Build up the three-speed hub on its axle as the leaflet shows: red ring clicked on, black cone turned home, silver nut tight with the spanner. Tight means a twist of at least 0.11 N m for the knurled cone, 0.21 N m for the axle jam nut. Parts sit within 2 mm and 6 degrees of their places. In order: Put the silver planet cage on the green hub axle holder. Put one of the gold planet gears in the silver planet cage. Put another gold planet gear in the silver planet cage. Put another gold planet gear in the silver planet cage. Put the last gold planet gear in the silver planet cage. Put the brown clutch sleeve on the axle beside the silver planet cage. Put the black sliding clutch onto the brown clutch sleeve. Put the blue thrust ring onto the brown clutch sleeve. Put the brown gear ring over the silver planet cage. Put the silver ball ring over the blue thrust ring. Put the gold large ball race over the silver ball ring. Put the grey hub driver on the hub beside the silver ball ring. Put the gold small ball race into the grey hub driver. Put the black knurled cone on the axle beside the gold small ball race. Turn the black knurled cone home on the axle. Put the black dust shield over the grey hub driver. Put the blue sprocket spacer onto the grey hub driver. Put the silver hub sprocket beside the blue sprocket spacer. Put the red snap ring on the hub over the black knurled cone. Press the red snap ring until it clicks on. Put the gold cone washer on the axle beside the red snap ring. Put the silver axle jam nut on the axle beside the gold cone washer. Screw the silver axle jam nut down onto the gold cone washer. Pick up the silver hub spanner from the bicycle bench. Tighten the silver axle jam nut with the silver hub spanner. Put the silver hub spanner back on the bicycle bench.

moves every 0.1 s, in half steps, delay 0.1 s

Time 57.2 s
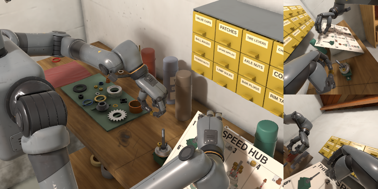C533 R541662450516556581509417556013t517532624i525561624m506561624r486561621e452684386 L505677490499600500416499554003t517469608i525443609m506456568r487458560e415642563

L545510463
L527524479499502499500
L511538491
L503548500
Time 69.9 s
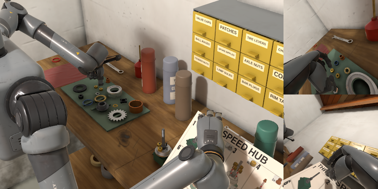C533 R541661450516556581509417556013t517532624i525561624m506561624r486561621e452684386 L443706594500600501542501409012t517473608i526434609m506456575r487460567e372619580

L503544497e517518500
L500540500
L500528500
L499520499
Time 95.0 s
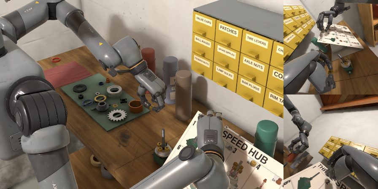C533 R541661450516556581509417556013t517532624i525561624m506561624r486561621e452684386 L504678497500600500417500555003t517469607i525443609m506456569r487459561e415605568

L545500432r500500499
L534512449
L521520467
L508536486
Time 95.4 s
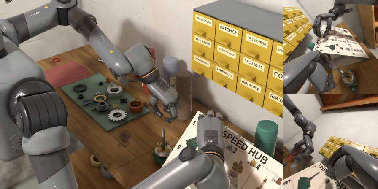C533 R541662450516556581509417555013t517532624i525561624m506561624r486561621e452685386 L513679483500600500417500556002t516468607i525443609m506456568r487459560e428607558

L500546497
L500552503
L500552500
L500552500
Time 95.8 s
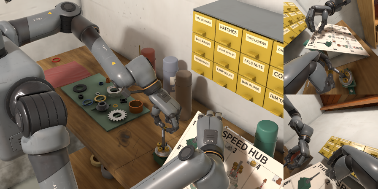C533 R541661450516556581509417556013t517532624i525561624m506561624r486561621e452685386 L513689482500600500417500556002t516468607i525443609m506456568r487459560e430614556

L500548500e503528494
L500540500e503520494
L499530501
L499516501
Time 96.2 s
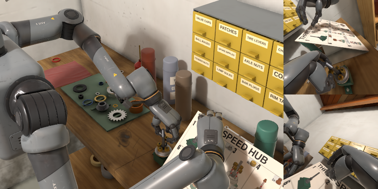C533 R541662450516556581509417556013t517532624i525561624m506561624r486561621e452684386 L513699482500600500417500556002t516468607i525443609m506456568r487459560e431620555

L500504500
hold
hold
hold
L500504497
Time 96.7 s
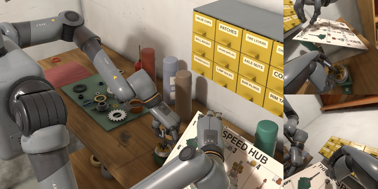C533 R541661450516556581509417556013t517532624i525561624m506561624r486561621e452684386 L513700482500600499417501556002t516468607i525443609m506456568r487459560e431622555

L500506497
L501506499
hold
L499502501
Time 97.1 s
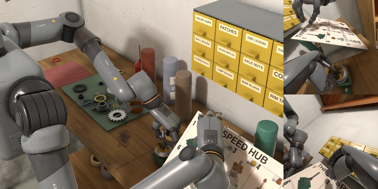C533 R541662450516556581509417556013t517532624i525561624m506561624r486561621e452684386 L514701481500600499417501556002t516468607i525443609m506456568r487459560e431622554

hold
L497500500
L499500499
L500500497
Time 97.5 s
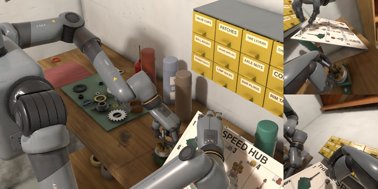C533 R541661450516556581509417556013t517532624i525561624m506561624r486561621e452684386 L513701482501600499417501556002t516468607i525443609m506456568r487459560e431623554

L501500499
L503500500
hold
L501500501
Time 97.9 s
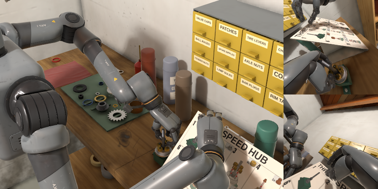C533 R541661450516556581509417556013t517532624i525561624m506561624r486561621e452684386 L514702481500600499417501556002t516468607i525443609m506456568r487459560e432623554

L499502501
hold
L497504500
L500502500t502497499m500500499
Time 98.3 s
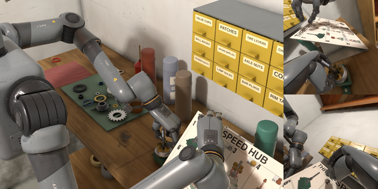C533 R541662450516556581509417556013t517532624i525561624m506561624r486561621e452684386 L514702481501600499417501556002t516468607i525443609m506456568r487459560e431623554

hold
hold
hold
L500504500
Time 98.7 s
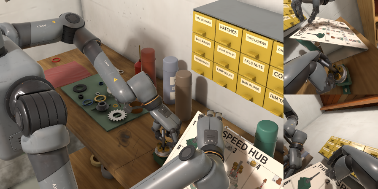C533 R541662450516556581509417556013t517532624i525561624m506561624r486561621e452684386 L514702481500600499417501556002t517468608i525443609m506456567r487459560e431623554

L500506500
L499508501
L499508499
L499506499
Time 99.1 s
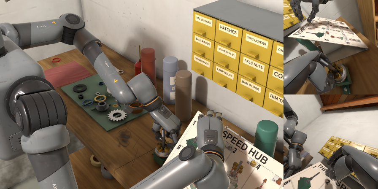C533 R541661450516556581509417556013t517532624i525561624m506561624r486561621e452684386 L514703482501600499417501556002t517468608i525443609m506456567r487459560e431624554

hold
hold
Li500502499m500500501
hold
L499500499500506500500r500500501
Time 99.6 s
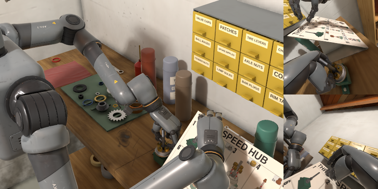C533 R541662450516556581509417556013t517532624i525561624m506561624r486561621e452684386 L514704482500600499417501556002t517468608i525443609m506456567r487459560e431625554

L501500496501516499500t501498499
L503500494501520499500m500500501
L503498494500522500500
L501498496500518500500
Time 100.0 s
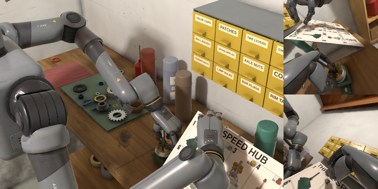C533 R541662450516556581509417556013t517532624i525561624m506561624r486561621e452684386 L514704481501600500424501565003t517469607i525442609m506456568r487459561e433622552

hold
hold
hold
L499500501501494501500
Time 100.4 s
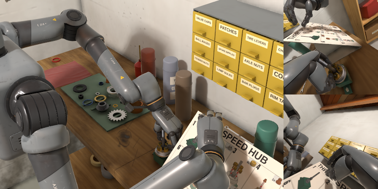C533 R541662450516556581509417556013t517532624i525561624m506561624r486561621e452684386 L514704480501600500428501570003t517469607i525442609m506456568r487459561e434619551

L497500503501488501500
L497500503
hold
hold
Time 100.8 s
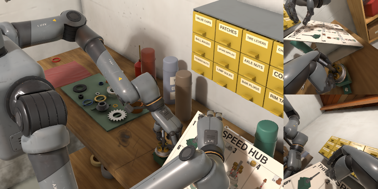C533 R541662450516556581509417556013t517532624i525561624m506561624r486561621e452684386 L514704481500600500425500566003t517468607i525442609m506456568r487459561e434620552

hold
hold
hold
Lt500499500i500501500
Lt499500500i500501500
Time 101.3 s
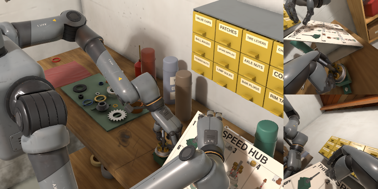C533 R541662450516556581509417556013t517532624i525561624m506561624r486561621e452684386 L514704481500600500425500566003t517468607i525442609m506456568r487459561e434620552

Lt500501500i500499500
Lt500502500i500498500
Lt501503500i500497500
Lt500503500i500497500
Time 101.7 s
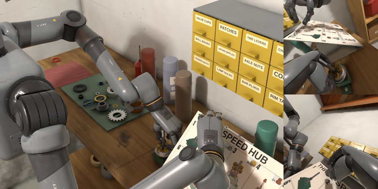C533 R541662450516556581509417556013t517532624i525561624m506561624r486561621e452684386 L514704481500600500425500566004t517470607i525441609m506456568r487459561e434620552

Lt500503500i500497500
Li500497500
hold
Li500499500
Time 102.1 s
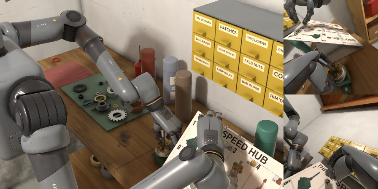C533 R541662450516556581509417556013t517532624i525561624m506561624r486561621e452684386 L514704481500600500425500566009t517473607i525438609m506456568r487459561e433620552

Li500501500
hold
Lt501500500
L500486500
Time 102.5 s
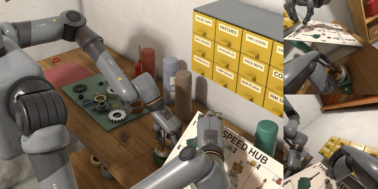C533 R541662450516556581509417556013t517532624i525561624m506561624r486561621e452684386 L514704481500600500425500566010t517473607i525437609m506456568r487459561e434620552

L499464499e499472504
L499444499e499458507
L500434500t500499500i500499500m500500503r500501503e493454510
Re500500500 L500428500t500498500m500500505r500501504e493454507
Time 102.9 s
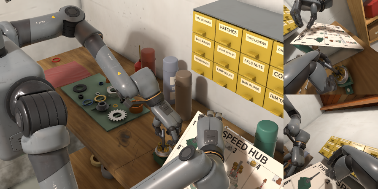C533 R541662450516556581509417556013t517532624i525561624m506561624r486561621e452684386 L514697481500600500425500566009t518473607i525438609m506456568r487459561e433615553

L499428499m500500505r500501505e493456504
L499430501i500499500e487456507
L497430506m500500502r500500502e486460509
L490446518500498500500t500505501i501494500e479468516
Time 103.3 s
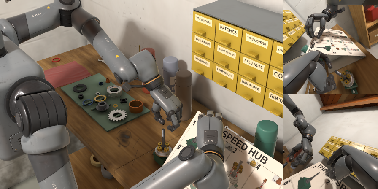C533 R541661450516556581509417555013t517532624i525561624m506561624r486561621e452684386 L514681481501600500425500566008t518471607i525437609m506456574r487460566e431606554

L480466540500496500500t500506501e468476527
L468484561499494501500t500505500e453484538
L458496582499494501500e438490548
L454506592500494500500e431498550
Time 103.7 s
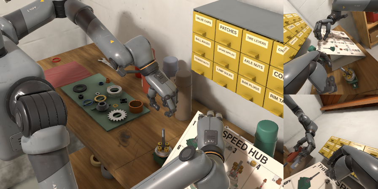C533 R541662450516556581509417555013t517532624i525561624m506561624r486561621e452684386 L510673489501600500423501564016t518476608i526431609m506456575r487460566e424600560

L452510593500492500500e427498545
L452516593500492503500e428498538
L454520592500494503500e427502534
L455522591500494500500e431502527
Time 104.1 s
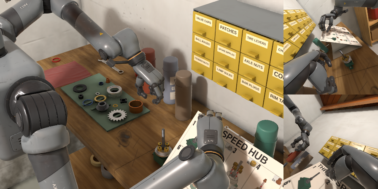C533 R541661450516556581509417555013t517532624i525561624m506561624r486561621e452684386 L500675510501600500419501559016t518476608i526431609m506456575r487460566e408599571

L454524595500492500500
L454522595501492501500
L454522592501492501500
L455520591500494500500
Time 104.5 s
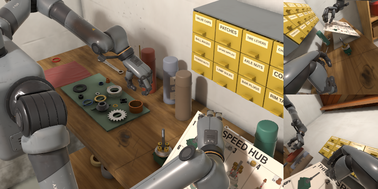C533 R541661450516556581509417555013t517532624i525561624m506561624r486561621e452684386 L490680531501600500416501555016t518477608i526431609m506456575r487460566e392601577

L454520592500494500500e441502506
L454522592501492501500e446502503
L454522592500492503500e453506502
L455522593500492503500e458508500
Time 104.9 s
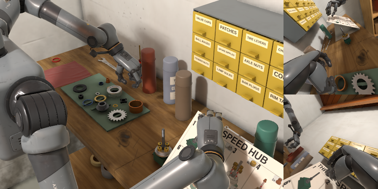C533 R541661450516556581509417555013t517532624i525561624m506561624r486561621e452684386 L480685551501600500414501550016t518477608i526431609m506456575r487460566e379602578

L455522593500492500500e459508499
L454522592500494500500
L454520592501494501500
L454522592501492501500
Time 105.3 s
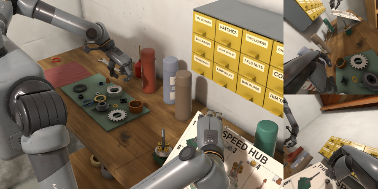C533 R541662450516556581509417555013t517532624i525561624m506561624r486561621e452684386 L470690572501600499411501545016t518477608i526431609m506456575r487460566e369604578

L454522595500492500500
L455522593500492500500
L455522593501492501500e494512500
L456522586501494501500e501512501
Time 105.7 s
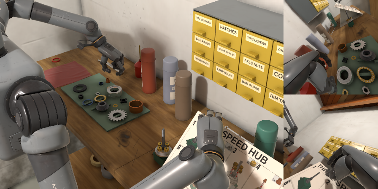C533 R541661450516556581509417556013t517532624i525561624m506561624r486561621e452684386 L461695593501600500408501540016t518477608i526431609m506456575r487460566e364608578

L462522575500494500500e503518503
L472524557500494500500e506518503
L480530537
L489534520
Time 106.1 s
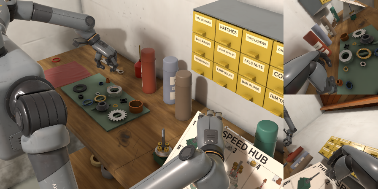C533 R541661450516556581509417556013t517532624i525561624m506561624r486561621e452684386 L453700609501600500407501536016t518477608i526431609m506456575r487460566e365611579

L496532510
L500524503
L501510501
hold
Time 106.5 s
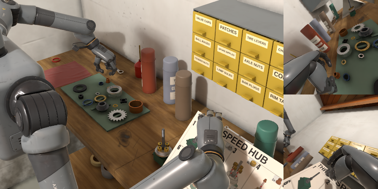C533 R541662450516556581509417556013t517532624i525561624m506561624r486561621e452684386 L451706612501600500406501535016t518477608i526431609m506456575r487460566e367615579

hold
hold
hold
L500518500
L501538499
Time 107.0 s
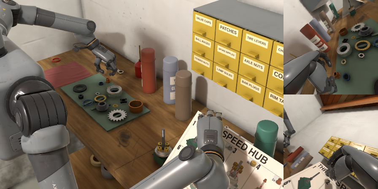C533 R541661450516556581509417556013t517532624i525561624m506561624r486561621e452684386 L452707612501600500406501535016t518477608i526431609m506456575r487460566e367615579

L501544499
L501538501
L500528500
L499518499
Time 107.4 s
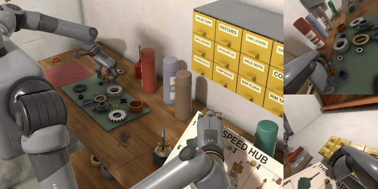C533 R541662450516556581509417556013t517532624i525561624m506561624r486561621e452684386 L452716612501600500407501535016t518477608i526431609m506456575r487460566e370620579

L500508500
hold
Li500499500
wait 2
L500504500
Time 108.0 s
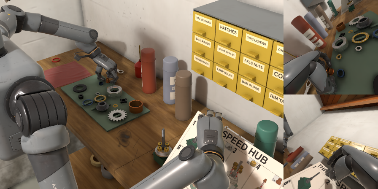C533 R541661450516556581509417555013t517532624i525561624m506561624r486561621e452684386 L452717612501600500406501535017t518477607i526431609m506456575r487460566e370622579

Lt499501500
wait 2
Li500499501
Lt499501501
hold
Li500498501
hold
L499502501
L500500500t500498501i500502501
L500500500t500496500i499504500
Li499505500
Lt500496500i499505500
Li499505500
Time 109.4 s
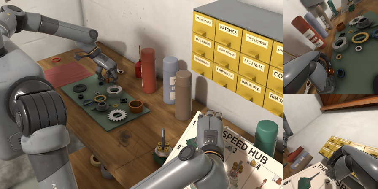C533 R541661450516556581509417556013t517532624i525561624m506561624r486561621e452684386 L452717612501600500406501535013t517474608i526434609m506456575r487460566e370622579

Lt500498500i499505500
Lt500498500i499505500
Lt500497500i499505500
Lt500501500i500501500
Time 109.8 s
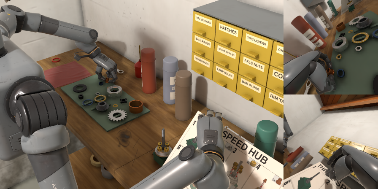C533 R541661450516556581509417555013t517532624i525561624m506561624r486561621e452684386 L452717612501600500406501535008t517472608i525439609m506456575r487460566e370622579

Lt501498499i500502498m500500499r500500499
Li500502498m500500497r500500497
Lt501496499i500504498
Lm500500497r500500497
Lm500500497r500500497
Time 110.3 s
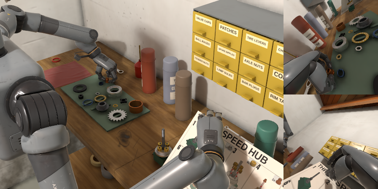C533 R541661450516556581509417556013t517532624i525561624m506561624r486561621e452684386 L452717612501600500406501535007t517471607i525440609m506456572r487460564e370622579

Lm500500497
L500500500m500500497r500499498
L500492500
L500484500e497482500
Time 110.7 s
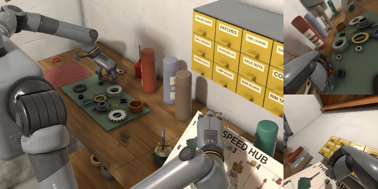C533 R541661450516556581509417556013t517532624i525561624m506561624r486561621e452684386 L452717612501600500406501535007t517471608i525440609m506456568r487459561e370622579

L500472500
L500462500
L501452496
L504444487
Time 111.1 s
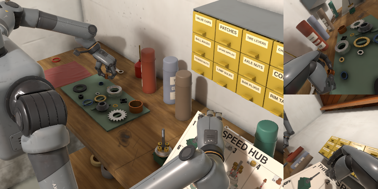C533 R541662450516556581509417556013t517532624i525561624m506561624r486561621e452684386 L452710612501600500406501535006t517471608i525441609m506456568r487459560e369618579

L514446469
L522456449
L535468428e493468496
L542476412500498500500e500470497
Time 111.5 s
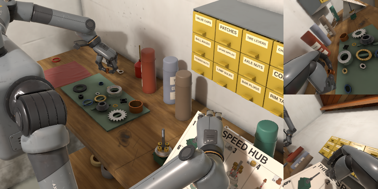C533 R541661450516556581509417556013t517532624i525561624m506561624r486561621e452684386 L455700604501600500406501535006t517471608i525441609m506456568r487459560e364611579

L544478405e503472497
L544480405
L544480405
L544480405
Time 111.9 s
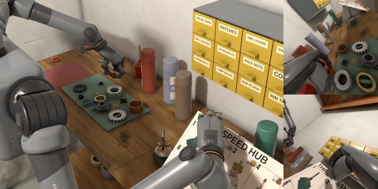C533 R541661450516556581509417555013t517532624i525561624m506561624r486561621e452684386 L465695583500600500406500535006t517471608i525441609m506456568r487459560e365605578

L544480405
L545482404e535486501
L544482405499498499500e538490501
L545480404
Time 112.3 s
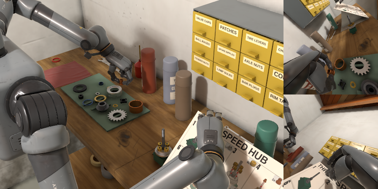C533 R541662450516556581509417556013t517532624i525561624m506561624r486561621e452684386 L474691562500600501406500534006t517471608i525441609m506456568r487459560e371602578

L544480405
L544480405
L544480405
L544480405e559512497
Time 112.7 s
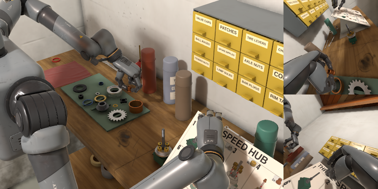C533 R541661450516556581509417556013t517532624i525561624m506561624r486561621e452684386 L483686541501600500406501534006t517471608i525441609m506456568r487459560e381603579

L544480405e568508491
L544480405500498500500
L545480407
L544480408
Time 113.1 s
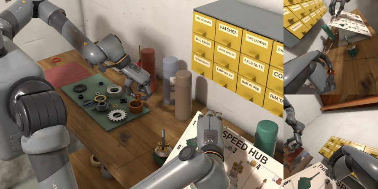C533 R541662450516556581509417556013t517532624i525561624m506561624r486561621e452684386 L492682520500600501406500533006t517471608i525441609m506456568r487459560e395606577

L542480407499500499500
L544482405e576504466
L542486409
L539490415
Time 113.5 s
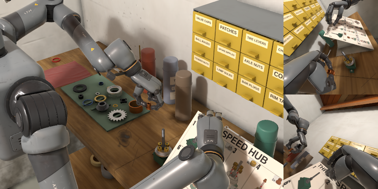C533 R541661450516556581509417556013t517532624i525561624m506561624r486561621e452684386 L502678499500600500405500533006t517471608i525441609m506456568r487459560e412608570

L537494421500498500500
L532498428
L524508448
L514518466e525512477
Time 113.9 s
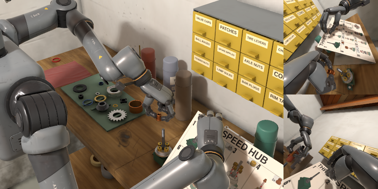C533 R541662450516556581509417556013t517532624i525561624m506561624r486561621e452684386 L509677482500600500405500532006t517471608i525441609m506456568r487459560e427610560

L507526484e516510484
L503526497e506516497
L499518501t500497498i500502499m500499499r500500499
L499506501
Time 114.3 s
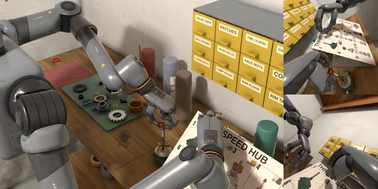C533 R541662450516556581509417556013t517532624i525561624m506561624r486561621e451684386 L511683479500600500405500532006t517471608i525441609m506456568r487459560e431613556

hold
hold
hold
L501500499
L504502499
